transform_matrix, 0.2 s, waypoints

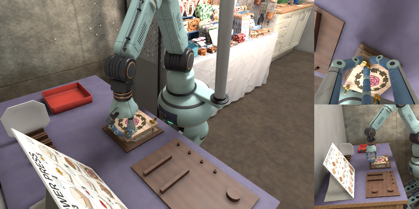R 391 151 66, 0 0 -100, -1 -100 0, 20, tips 0 -18 146, 15 9 146, -15 9 147. Base. Camera 689 650 560, -56 -62 -54, -75 66 1
matrix: 1.000 -0.007 0.003 0.391 -0.007 -1.000 -0.004 0.151 0.003 0.004 -1.000 0.066; gripper: 0.020; thumb: 0.000 -0.018 0.146; index: 0.015 0.009 0.146; middle: -0.015 0.009 0.147
base: 0.000 0.000 0.000

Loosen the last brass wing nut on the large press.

matrix: 0.995 0.098 0.004 0.391 0.098 -0.995 -0.004 0.152 0.003 0.004 -1.000 0.066; middle: -0.015 0.009 0.146
